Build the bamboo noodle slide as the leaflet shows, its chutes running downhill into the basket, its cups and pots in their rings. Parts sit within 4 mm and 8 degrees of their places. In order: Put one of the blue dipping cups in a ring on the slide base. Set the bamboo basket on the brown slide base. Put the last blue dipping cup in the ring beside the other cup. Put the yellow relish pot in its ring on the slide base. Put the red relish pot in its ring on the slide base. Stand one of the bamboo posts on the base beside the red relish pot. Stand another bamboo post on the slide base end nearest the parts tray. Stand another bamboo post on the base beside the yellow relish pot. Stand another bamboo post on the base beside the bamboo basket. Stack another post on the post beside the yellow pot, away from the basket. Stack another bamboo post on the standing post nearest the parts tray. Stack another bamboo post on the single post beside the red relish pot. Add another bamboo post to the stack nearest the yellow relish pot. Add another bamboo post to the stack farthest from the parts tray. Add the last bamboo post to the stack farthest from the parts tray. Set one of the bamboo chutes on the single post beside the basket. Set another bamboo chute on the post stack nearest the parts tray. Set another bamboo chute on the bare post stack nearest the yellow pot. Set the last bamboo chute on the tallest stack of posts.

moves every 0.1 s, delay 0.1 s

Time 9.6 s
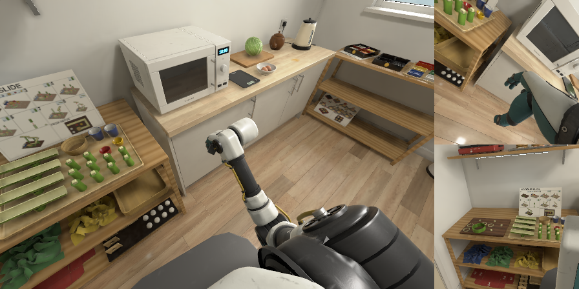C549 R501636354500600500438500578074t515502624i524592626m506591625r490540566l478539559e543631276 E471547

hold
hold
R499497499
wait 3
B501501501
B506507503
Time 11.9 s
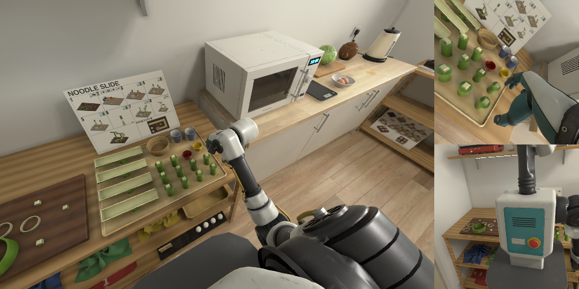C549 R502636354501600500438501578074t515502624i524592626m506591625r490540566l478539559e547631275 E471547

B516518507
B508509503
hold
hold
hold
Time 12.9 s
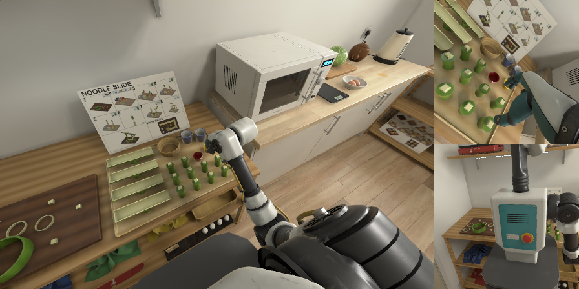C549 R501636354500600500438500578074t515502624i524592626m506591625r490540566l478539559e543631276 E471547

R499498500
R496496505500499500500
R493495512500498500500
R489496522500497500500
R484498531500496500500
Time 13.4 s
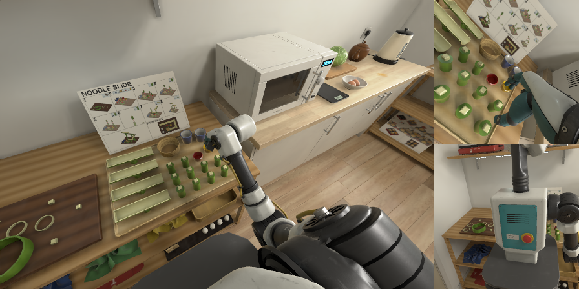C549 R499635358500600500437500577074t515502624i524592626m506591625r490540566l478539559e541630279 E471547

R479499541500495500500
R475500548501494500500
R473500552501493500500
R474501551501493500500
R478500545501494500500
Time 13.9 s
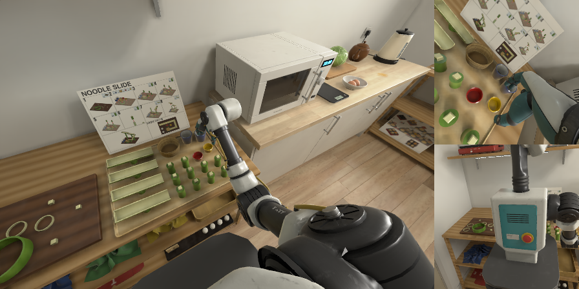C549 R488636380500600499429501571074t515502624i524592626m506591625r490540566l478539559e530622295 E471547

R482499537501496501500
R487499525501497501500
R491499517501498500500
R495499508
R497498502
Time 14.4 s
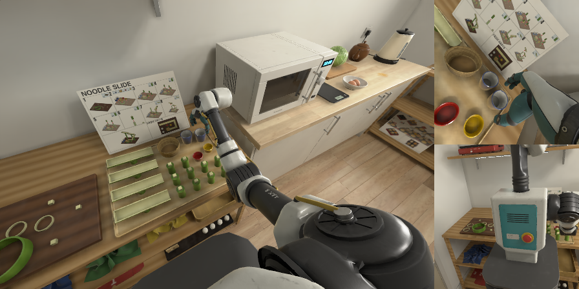C549 R481637395500600499425501566074t515502624i524592626m506591625r490540566l478539559e521611307 E471547

R499498499501500500500
hold
hold
hold
R499508501t500505500i500496500m500495500
R499517503
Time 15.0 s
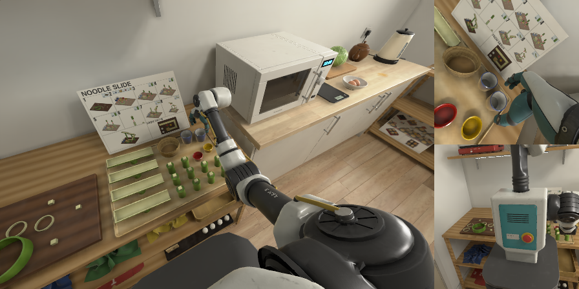C549 R481637395500600500425500566074t515502624i524592626m506591625r490540566l478539559e521610308 E471547

R498525504t500505500i500496500m500495500
R498525504t500505500i500495500m500495500
R499522502t500505500m500495500
R500516500t500504500i500495500m500495500
R500508499t500504500i500495500m500495500
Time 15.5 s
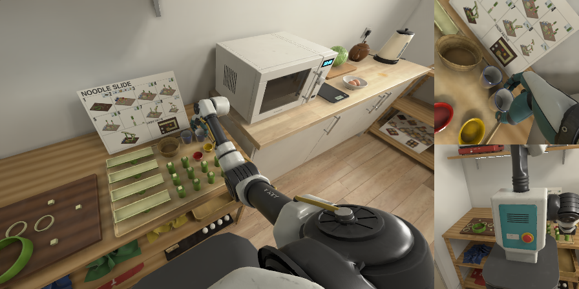C549 R480649398500600500425500566058t515510624i524584625m506583625r490540566l478539559e520610307 E471547

Rt500504500i500495500m500495500
Rt500504500i500495500m500495500
Rt500499500i500495500m501500500
Rt500501500i500499500m500499500
Rt500507499i500499499m500497499r500500499
Rt501513499i499497500m500495499r500500497l501500497
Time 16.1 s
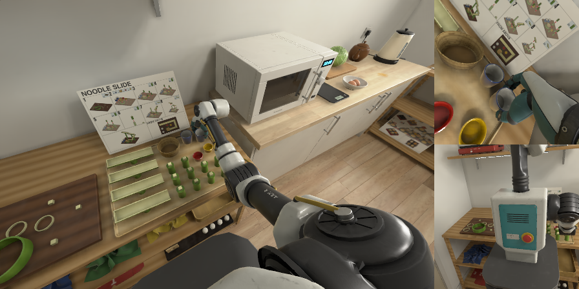C549 R480650398500600500425500566052t515511624i524578626m506578626r490540566l478539559e520611307 E471547

R500497499t501513499i499495500m500494499
R499491499i499493500m500493499r500500497
R499483499r500500497l501501498
R498471498500499501500t500512499m500493498l501501498
R495465496500498500500r500500497l500500498
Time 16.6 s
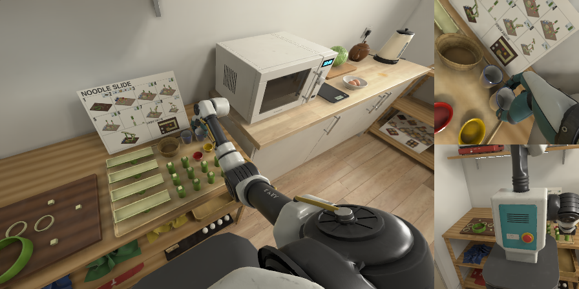C549 R480648398500600500425500566049t515514624i524578626m506577626r490540562l479539556e520610307 E471547

R482463490500493500500r500501497l500500498
R467469481500487500500
R456480475500482500500m500494499r500501498l500501498
R451490473500480500500
R449496472500479500500
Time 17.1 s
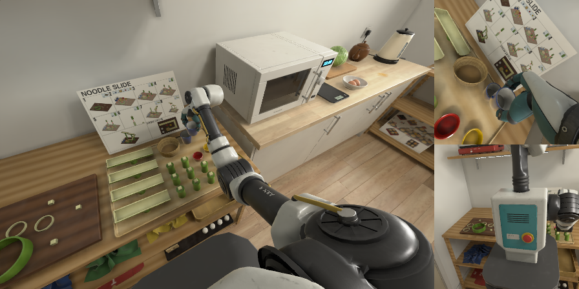C549 R469634392500600500416500554049t515513625i524578626m506577625r490541558l478540553e513607308 E471547

R450497472500480500500r500501499l500501499
R450497472500479500500
R451497473500480500500
R456497476500482500500r500501499
R462497478500485500500
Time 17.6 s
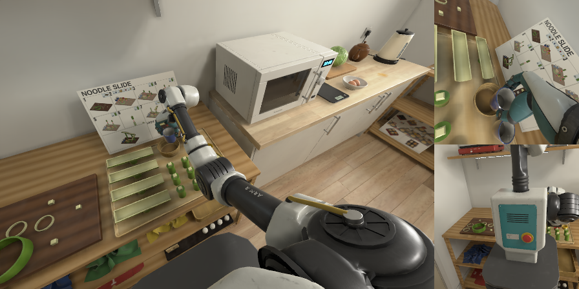C549 R447633380500600500403500524049t515514625i524578626m506577625r490542557l478542552e499601305 E471547

R471497483500488501500
R479498488500491501500
R489498493
hold
hold
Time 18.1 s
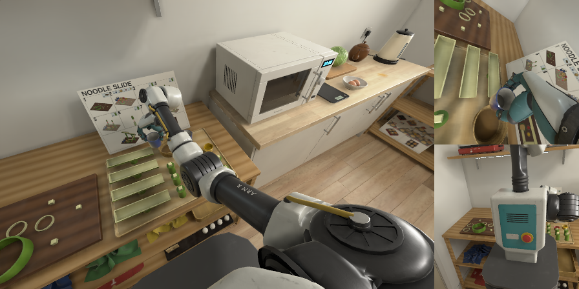C549 R432633372500600500400500502049t515514625i524578626m506577625r490542556l478542551e491595305 E471547

hold
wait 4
B500502503
B499507511
R500498498 B498514523
B497521536
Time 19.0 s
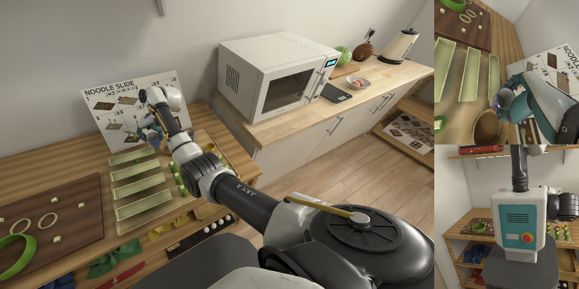C549 R431633371499600500400499502049t515514625i524578626m506577625r490542556l478542551e491595304 E471547

B496529549
R497498497 B494535559
B493539566
B492542572
B491545577
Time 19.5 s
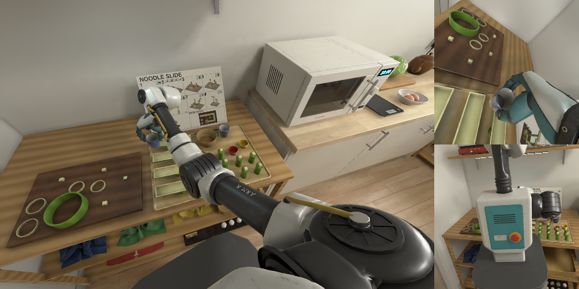C549 R431633371500600500400500502049t515514625i524578626m506577625r490542556l478542551e495596305 E471547

B491547580
B491547581
B491545578
B492543573
B493540568
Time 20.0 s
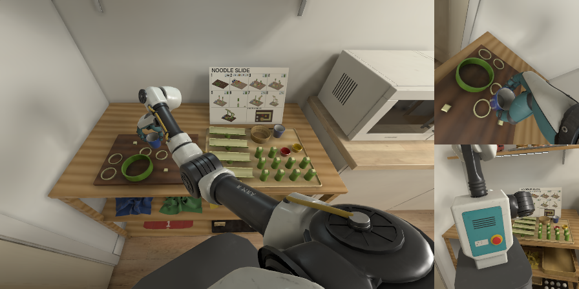C549 R432633371500600500400500502049t515514625i524578626m506577625r490542556l478542551e496596305 E471547

B494534559
B495529550
B497522537
B498515525
B499507513
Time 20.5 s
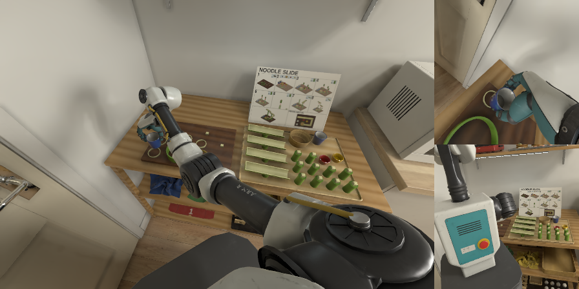C549 R432633372500600500400500502049t515514625i524578626m506577625r490542556l478542551e494596305 E471547

hold
hold
hold
hold
hold
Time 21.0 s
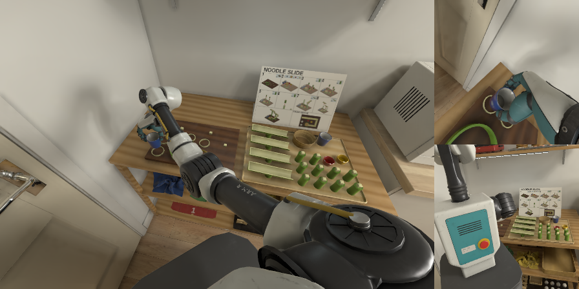C549 R432633372499600500400499502049t515514625i524578626m506577625r490542556l478542551e491596304 E471547

R497504499
R497511501
R498517501
R498517501501500499500
R498517500
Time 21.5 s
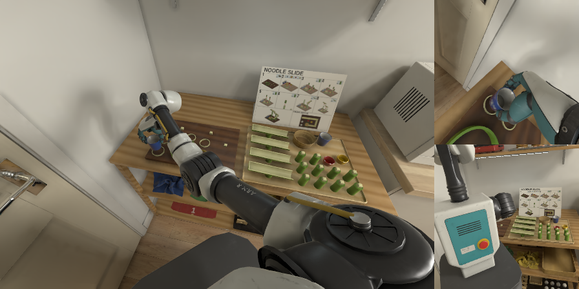C549 R431638372500600500400500502049t515514625i524578626m506577625r490542556l478542551e491595305 E471547

R498516499
R499513499
R500510499
R500506499
R500503498
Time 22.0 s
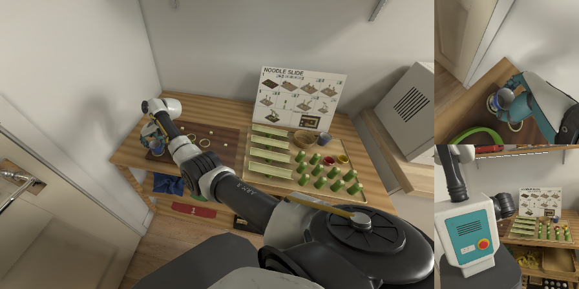C549 R431646373501600500400501502049t515514625i524578626m506577625r490542556l478542551e491595305 E471547

R500501498
hold
hold
Rt501510499i500496499m500496499
Rt500503500i500499500m500498500
Rt500499500i500501500m500501500
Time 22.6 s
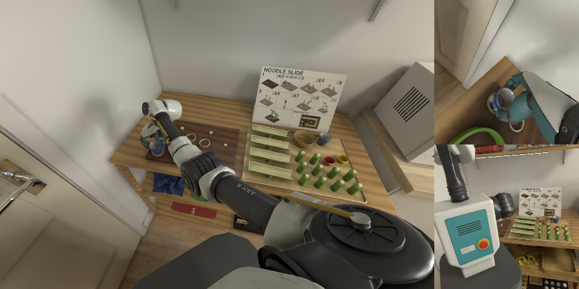C549 R431647373500600501400500502049t515514625i524578626m506577625r490542556l478542551e491595305 E471547

Rt500497500i500503500m500503500
Rt500495500i500505500m500505500
Rt500489500i500511500m500511500r500500503l501498502
Rt500493500i500509500r500499504l500499503
Rt500497500i500505500r500498507l501498506
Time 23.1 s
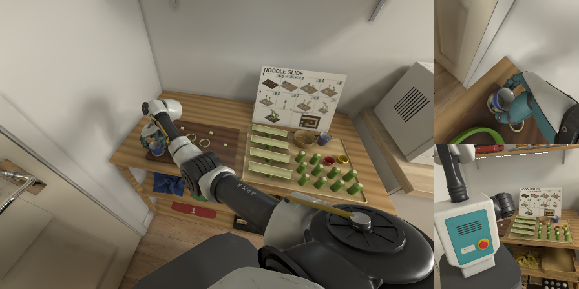C549 R431647373500600501400500502062t515507625i524585626m506584626r490542557l478541552e491595305 E471547

Rm500501500r500500504
Rr500500504l500500503
R500496499l500500502
R500492499l500500502
R500486499r500500502
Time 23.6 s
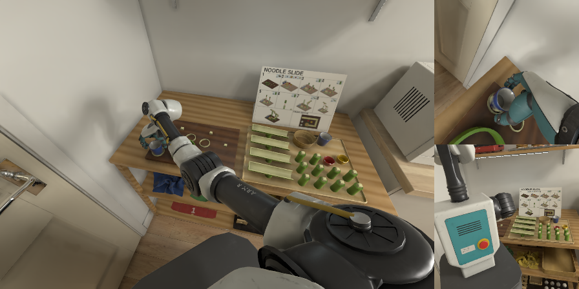C549 R431647373501600501400500502070t515504625i524590626m506589626r490541564l478539558e491595305 E471547

R500477498r500499501
R499470498r500499501
R499477498
hold
R500498498
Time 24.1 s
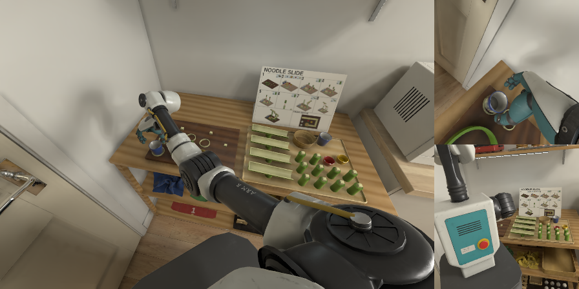C549 R430637373500600501400500502070t515504625i524590626m506589626r490540566l478539559e491594305 E471547

hold
R500498499
R503496499500501500500t500510500i500490500m500488500
R507494500500502500500
R517493502500505500500t500510499i500491499m500488499
R528494503500508500500t500509499i500489499m500487499
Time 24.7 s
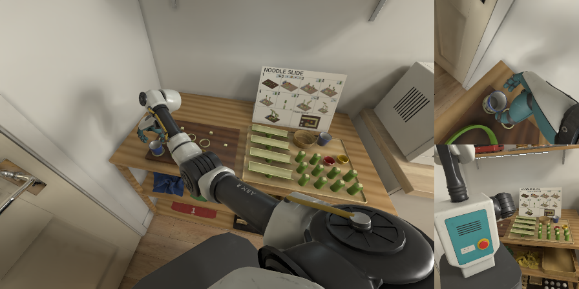C549 R432636373500600500400500504055t515511625i524582626m506580626r490540566l478539559e491595305 E471547

R540497505500512499500t500510500i500488500m500488500
R551499507500515499500t500510500i500488500m500495500
R558500509500517499500t500509500i500495500m500497500
R560500509499518499500t500503500i500497500m500498500
R559500509499518498500t500503500
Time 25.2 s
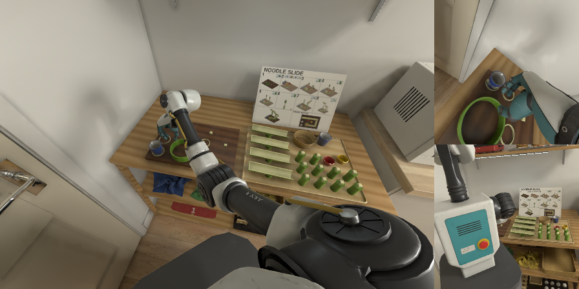C549 R452635376501600501403501524027t515525624i524567625m506567625r490540566l478539559e503608302 E471547

R559500509499518498500i500497499m500498499
R559500509500517499500i500499500m500499500
R559500509500517499500m500501500
R559500509499518499500m500501500
R560500509499518499500
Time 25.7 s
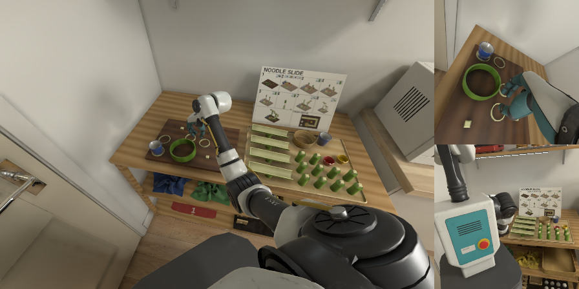C549 R482636381503600499415503552022t515528624i524565625m506565625r490540566l478539559e524617302 E471547

R560500510499518499500
R560500509499518499500
R560499509499518499500
R560500509500518499500
R559499510500518499500
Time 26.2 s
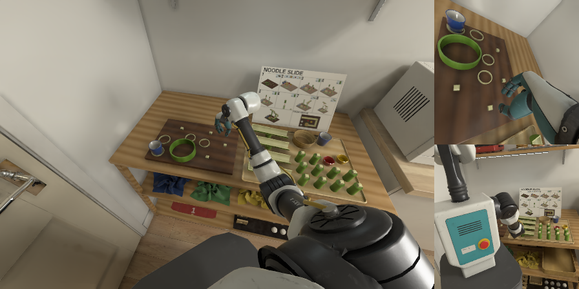C549 R512637386503600496435505576022t515528624i524565625m506566625r490540566l478539559e550617301 E471547

R560500509499518499500
R560499509499517499500
R560500509499518499500
R560499510500518500500
R559500509500518500500
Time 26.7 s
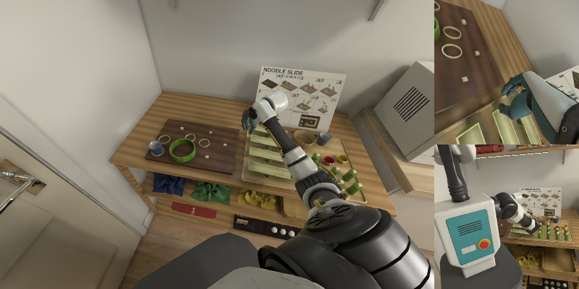C549 R542637392503600494461507592022t515528624i524565625m506566625r490540566l478539559e574608299 E471547

R560499509499517499500
R560500509499518499500
R560499510499518500500
R560499509499518500500
R560499509499518499500
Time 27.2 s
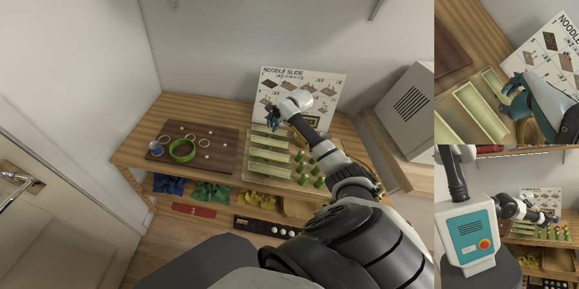C549 R571638397500600491491509599022t515528624i524565625m506566625r490540566l478539559e589596298 E471547

R560500509500518499500
R559499509500518500500
R559499509500518500500
R553499508499516499500
R543500506499513499500
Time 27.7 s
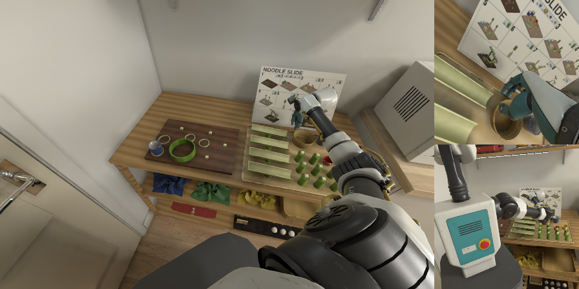C549 R601638402497599490522510597022t515528624i524565625m506566625r490540566l478539559e590590302 E471547

R529499504499509499500
R518499502500505499500
R509499500500503499500
R503498498
hold
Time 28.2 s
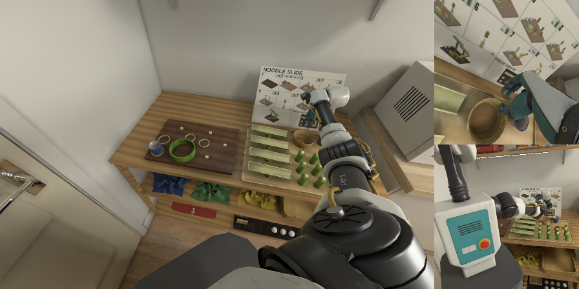C549 R616639405496599489536511593022t515528624i524565625m506566625r490540566l478539559e582587310 E471547

hold
hold
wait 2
R498497497
hold
hold
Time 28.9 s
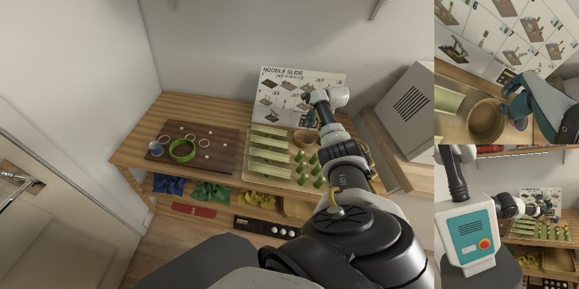C549 R616639405496599490536511593022t515528624i524565625m506566625r490540566l478539559e582587310 E471547

R499497497
hold
hold
R499506497t500505500i500495500m500496500
R499515497
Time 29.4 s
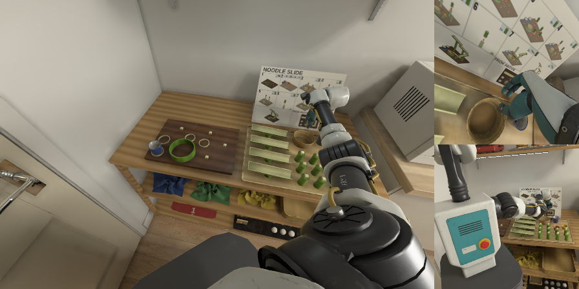C549 R616639405496599490536511593022t515528624i524565625m506566625r490540566l478539559e583588310 E471547

R498523497i500494500m500496500
R498523498t500504500i500494500m500496500
R499519498t500504500i500494500m500496500
R498514497t500504500i500494500m500496500
R499506497t500504500i500494499m500496500
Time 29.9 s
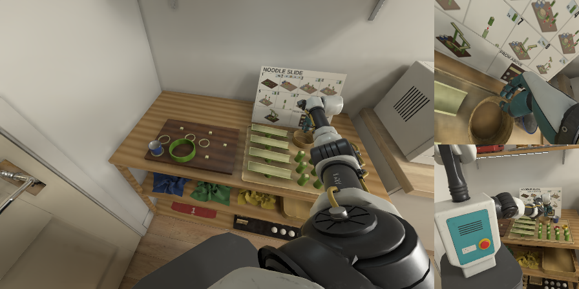C549 R616649405496599489536511593008t515535624i524556626m506559625r490540566l478539559e577589313 E471547

Rt500504500m500496500
R499497497t500504500m500495500
Rt500499500i499500500m500495500
Rt500503499i499498500m500500499
Rt501510496i498495498m500498498r500500498l500500499
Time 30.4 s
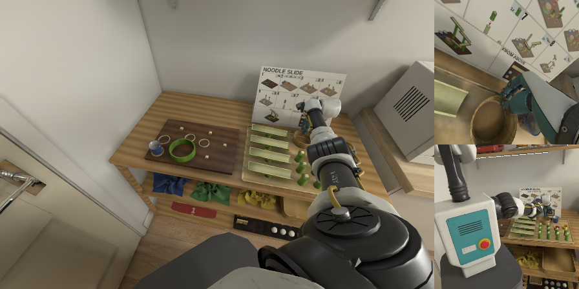C549 R616651405496599490536511593000t515538625i525552625m506553625r490540566l478539559e576589314 E471547

Rt501517494i498493497m500496497r500500497l501500497
Rt501512496i498494498m500496499
R499493497m499496498r500500497l501501497
R498487497r500500497
R497479496i499493497l500500498
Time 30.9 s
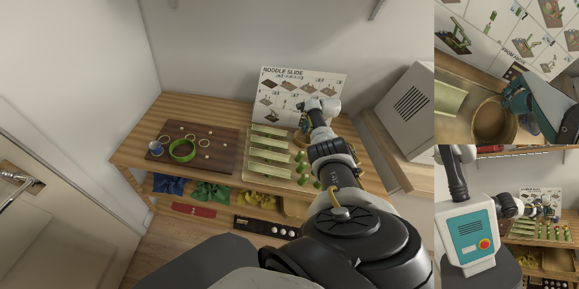C549 R616651405496599489536511593000t515540624i523552626m506553625r490540562l479540556e576589314 E471547

R493474495501501500500r500500497l500500498
R485470494501502500500
R474472493500503500500r500501497l500501498
R460478491500505500500t502513495l500501498
R450486489500507501500t502515495i497493497m500495498r499501498
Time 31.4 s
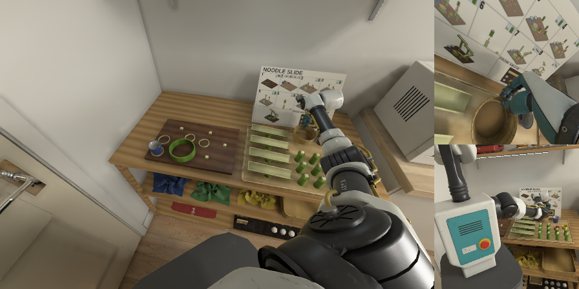C549 R610640404497599490538510592000t515540624i524551625m506553624r491540558l479540553e585591306 E471547

R443491488500508501500t502516494i497492496m500494497r499501499l500501498
R441493489499508501500
R441494489499508500500r500502499
R442495489500508500500
R442495489500508500500
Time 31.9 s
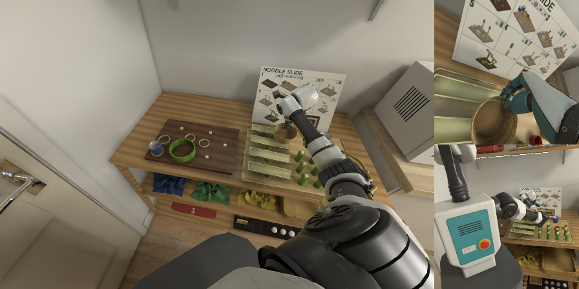C549 R584636399495599491550511586000t515540624i524551625m506553624r490542556l478542551e583599302 E471547

R442496489500508500500
R442497489499508501500
R441497489499508501500
R442497489500508500500
R443497489500508500500
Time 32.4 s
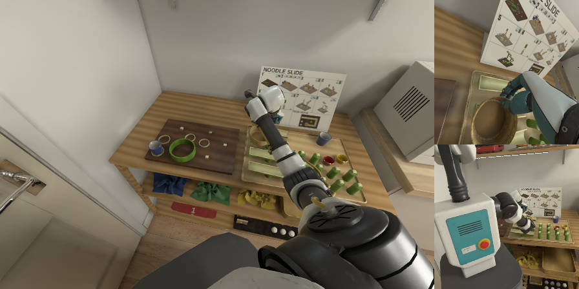C549 R556635393493599492562511578000t515540624i524551625m506553624r490543556l478542551e561611304 E471547

R442498488500508500500
R443497489500508500500
R441497488500508500500
R442497489499508500500
R442497489499508500500
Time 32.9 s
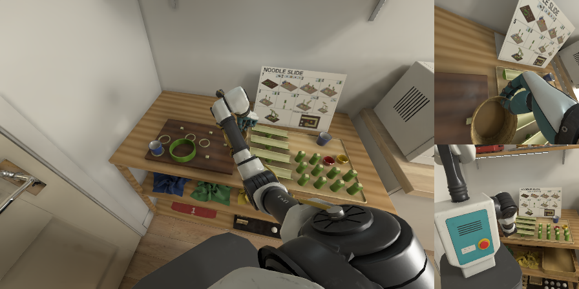C549 R527634389492599493572510569000t515540624i524551625m506553624r490543556l478542551e532616303 E471547

R443497489500507500500
R443498488500507500500
R443498488500508500500
R443497489500508500500
R443497489500508500500
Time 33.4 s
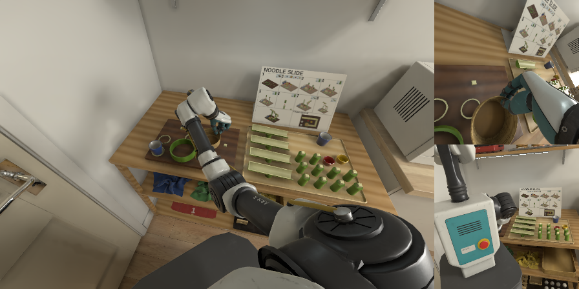C549 R499634383492599493581511558000t515540624i524551625m506553624r490543556l478542551e507611301 E471547

R449497490500507501500
R456498491500506501500
R468499493500505500500t503516494
R477500494500503500500
R488500497
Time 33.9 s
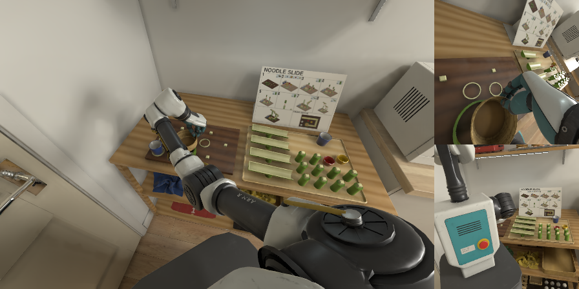C549 R477633380491599494586511549000t515540624i524551625m506553624r490543556l478542551e492602299 E471547

R495499498
hold
hold
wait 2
R501499499
R501499500
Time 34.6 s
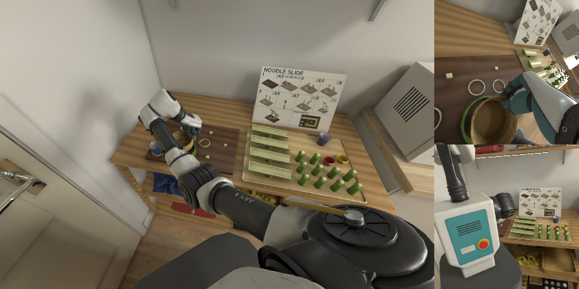C549 R473634379491599494587511548000t515540624i524551625m506553624r490543556l478542551e490600299 E471547

hold
hold
hold
R499502498500501499500
R497507498
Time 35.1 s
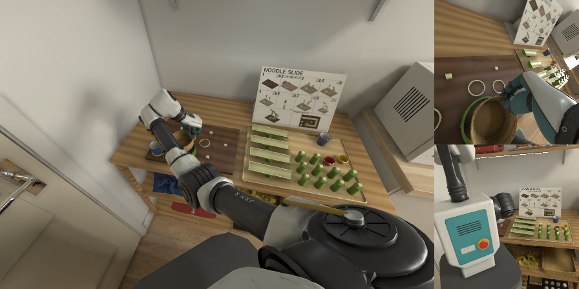C549 R473634379491599494587511548000t515540624i524551625m506553624r490543556l478542551e490600299 E471547

R496511498501500498500
R497512498
R498514498
R500515499
R500513499
